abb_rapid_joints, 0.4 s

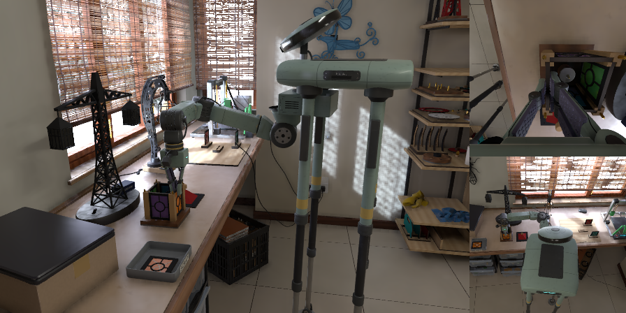R joints -12 106 -87 95 -74 92 7, 475 461 894, -1 0 -100, 98 20 0, 5. Torso joints 601. Base. Camera -182 1475 1370, 38 -88 -29, -92 -39 -1
MoveAbsJ [-12.3,105.5,-86.6,95.2,-74.0,91.6,6.9], vmax, fine, tool0;
g_MoveTo 4.8;
Set_torso [601.2];
Set_base [0.0,0.0,0.0];

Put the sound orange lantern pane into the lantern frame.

MoveAbsJ [-12.4,105.4,-86.8,95.3,-74.1,91.4,7.0], vmax, fine, tool0;
g_MoveTo 20.8;
Set_base [-0.2,-0.1,0.0];
